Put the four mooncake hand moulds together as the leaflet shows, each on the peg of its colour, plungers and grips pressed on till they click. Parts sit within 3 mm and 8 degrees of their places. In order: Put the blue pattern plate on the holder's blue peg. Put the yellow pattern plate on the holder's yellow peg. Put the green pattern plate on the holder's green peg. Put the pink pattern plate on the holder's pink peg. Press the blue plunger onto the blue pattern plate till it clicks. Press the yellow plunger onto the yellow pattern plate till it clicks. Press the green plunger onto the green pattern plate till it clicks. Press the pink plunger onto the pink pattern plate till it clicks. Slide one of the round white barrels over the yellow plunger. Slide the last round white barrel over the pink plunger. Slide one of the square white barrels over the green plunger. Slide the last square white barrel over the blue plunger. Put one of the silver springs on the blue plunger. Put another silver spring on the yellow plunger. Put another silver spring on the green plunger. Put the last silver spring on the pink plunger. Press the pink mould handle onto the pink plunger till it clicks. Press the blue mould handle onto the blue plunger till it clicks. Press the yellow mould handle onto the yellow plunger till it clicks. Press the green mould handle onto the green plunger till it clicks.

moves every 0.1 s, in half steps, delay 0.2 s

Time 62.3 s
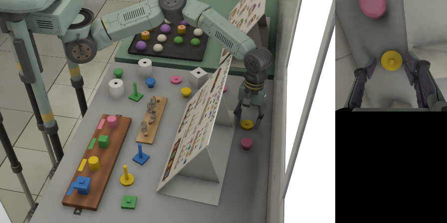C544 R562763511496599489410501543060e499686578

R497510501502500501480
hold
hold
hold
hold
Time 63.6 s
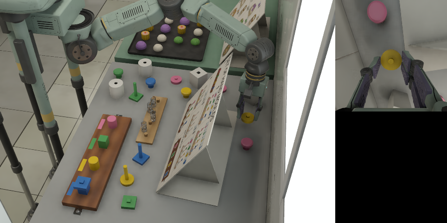C544 R561751511495599488409501542043e498683578

R494394499e496484488
R490390497e492468479
R485390493e485456475
R484392492
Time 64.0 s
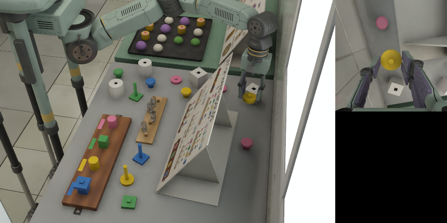C544 R560727511495599488409500542043e497680578

R477396491
R470396489
R457404483
R442414479e484472488
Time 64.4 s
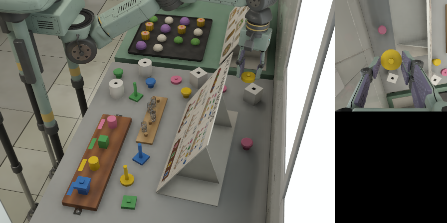C544 R556704509495599488409500542043e493671572

R425444473e490486513
R409474468e496498530
R404504465e506516536
R401524463e507520535
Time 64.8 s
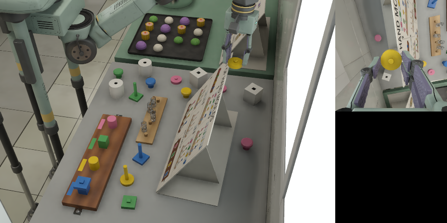C544 R542688504496599489409501542043e489664571

R402534464e503514530
R401534466e512524519
R400534465e513526513
R401536463
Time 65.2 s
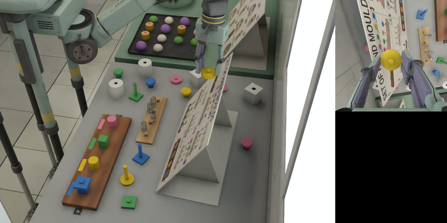C544 R521693496496599489409501542043e490666579

R401534463e509514494
R401532463e518524483
R399534462e513518478
R402534464e507506474
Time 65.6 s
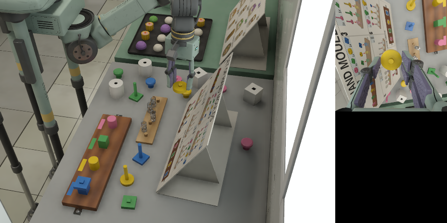C544 R499699488496599489409501542043e492670580

R400534465e516520463
R398534464e516520454
R402534464e508508451
R402532464e510516438
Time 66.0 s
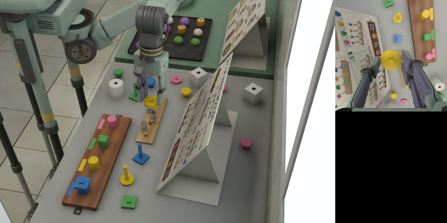C544 R477707481495599489409501542043e494673573

R401534463e508516430
R401538463e505518426
R406542466e504526420
R412550468e498520426
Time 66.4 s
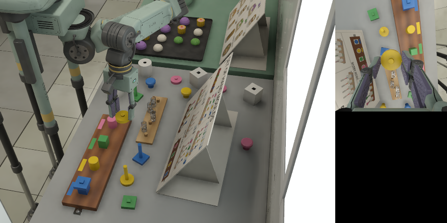C544 R456714473495599489409500542043e496676560

R422566471e493514438
R435578477e493514446
R454586484e497522458
R473586491e502528473
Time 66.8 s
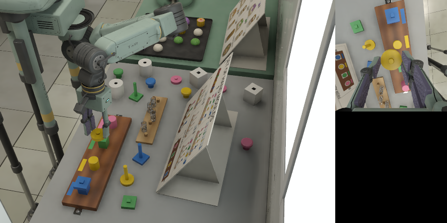C544 R438727466495599489409500542043e496679544

R486572496e505530484
R497550498
R500526500
hold
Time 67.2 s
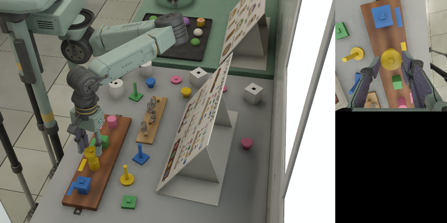C544 R432743464495599489409500542043e496685538

hold
hold
R502510501
R503520499
R503520499
